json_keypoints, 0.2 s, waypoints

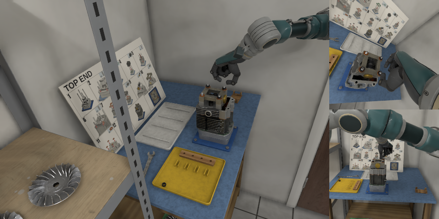R 473 -249 1027, 4 -2 -100, 95 -31 5, 8, tips 17 30 107, 18 64 108, 6 43 74, -10 40 66, -21 39 59. Base. Camera 307 493 1443, 41 -72 -57, -90 -43 -10
{"arm": {"points": [468.4, -246.1, 1146.6, 459.8, -244.4, 1026.1, 486.6, -253.2, 1027.3], "thumb": [17.3, 30.4, 106.6], "index": [17.9, 63.9, 107.8], "middle": [6.3, 43.2, 73.8], "ring": [-10.0, 40.2, 66.0], "little": [-21.1, 39.0, 59.5]}, "base": [0.0, 0.0, 0.000]}

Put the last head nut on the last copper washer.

{"arm": {"points": [472.4, -234.5, 1168.0, 465.1, -233.2, 1047.5, 489.2, -240.7, 1048.7], "thumb": [17.3, 33.4, 105.6], "index": [17.9, 60.9, 106.8], "middle": [6.3, 43.2, 73.6], "ring": [-10.0, 40.3, 65.4], "little": [-21.6, 39.2, 59.1]}}
